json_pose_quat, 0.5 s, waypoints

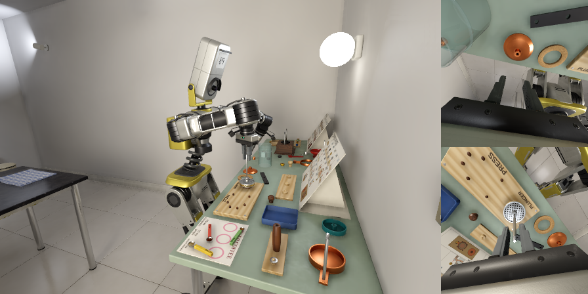R 260 33 977, 0 0 -100, -88 48 0, 20. L 212 286 941, -45 0 -89, 1 -100 0, 37. Base. Camera 549 -974 1314, -38 89 -26, 92 38 -5
{"right": {"position": [0.260, 0.033, 0.977], "rotation": [0.001, 0.509, -0.861, -0.001], "gripper": 0.020}, "left": {"position": [0.212, 0.286, 0.941], "rotation": [0.001, 0.973, 0.003, -0.231], "gripper": 0.037}, "base": [0.000, 0.000, 0.000]}

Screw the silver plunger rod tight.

{"right": {"position": [0.260, 0.034, 0.976], "rotation": [0.001, 0.517, -0.856, -0.001], "gripper": 0.000}, "left": {"rotation": [0.002, 0.973, 0.002, -0.232]}}
